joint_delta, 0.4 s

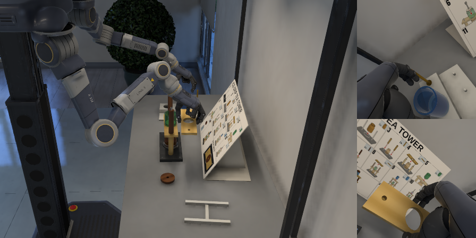R joints 28 32 -61 101 4 -87 40, 511 -102 245, 0 -1 -100, 100 -5 1, 52, tips 15 12 124, 23 79 125, 6 79 125, -10 42 56, -22 41 51. L joints 75 56 -97 72 56 -37 5, 534 407 132, 0 0 -100, -100 1 0, 72, tips 15 -3 124, 23 -90 125, 7 -90 125, -10 -40 66, -22 -39 59. Torso joints 674. Base. Camera 384 -1288 939, 6 86 -50, 100 -6 2

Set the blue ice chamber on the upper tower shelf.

R299601531513517346637485t502526495i499487498m500487497r500500500l500500500 L500500500500500501499501t500500500i500499500m500500500r500500500l500500500 B500500500
